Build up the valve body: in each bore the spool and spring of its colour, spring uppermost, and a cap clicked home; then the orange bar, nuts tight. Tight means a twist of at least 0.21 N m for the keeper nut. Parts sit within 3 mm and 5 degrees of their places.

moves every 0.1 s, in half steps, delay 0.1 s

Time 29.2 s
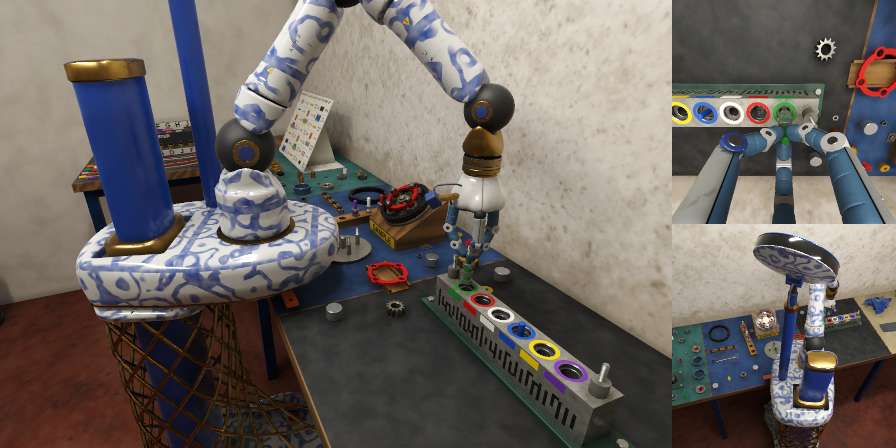C524 R557587410500600500515500599004t500491646i510506646m491505646e503475444

R502516501
R502520501e515512504
R502518501
R500516500
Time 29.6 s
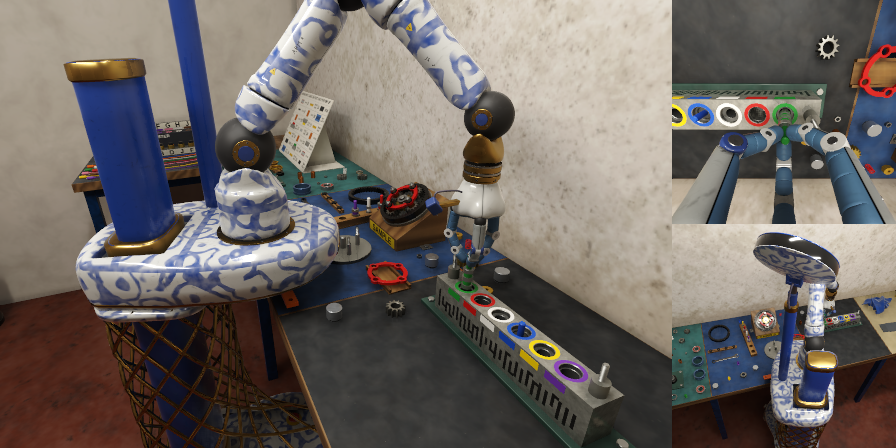C524 R557591411500600500515500599004t500491646i510506646m491505646e506477445

R500516500
hold
hold
hold
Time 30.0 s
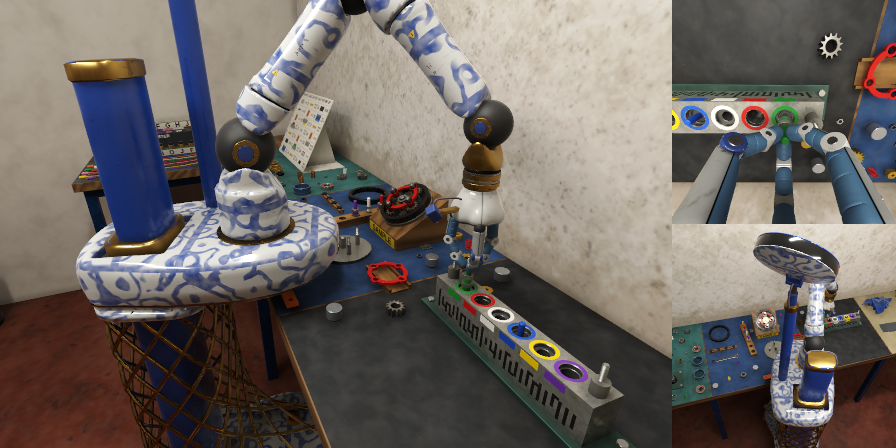C524 R557593411500600500515500599004t500491646i510506646m491505646e507478444

R498520499
R498542499
R501546498
R500536500t500507496i490495495m511495494
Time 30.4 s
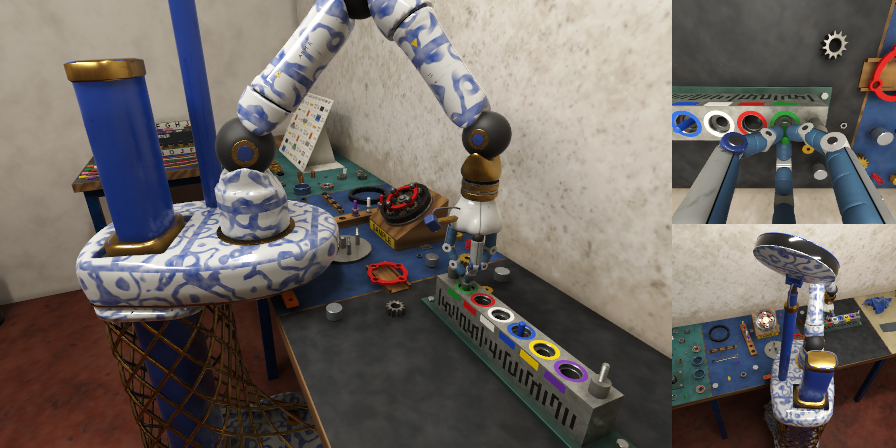C524 R557600410500600500515500599005t500491646i510506646m491505646e510481443

R498520499t500502499i497498498m504498498
Rt500499500i501500500m499500500
Rt500499500i501501500m499500500
Rt500498500i501501500m498501500
